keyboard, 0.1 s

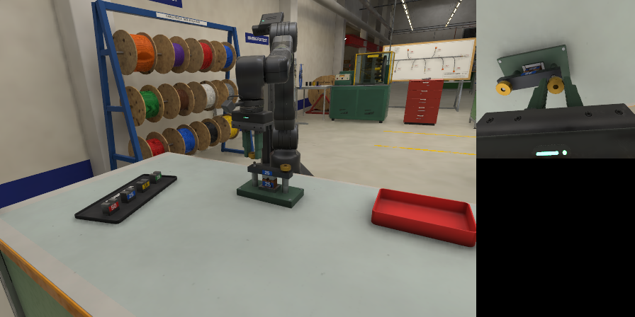R 31 217 722, 0 100 1, -77 -1 64, 27. Base. Camera 1257, -1 30 95, 100 5 0

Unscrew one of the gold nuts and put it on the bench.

> a10 r1 w4 e11 x27
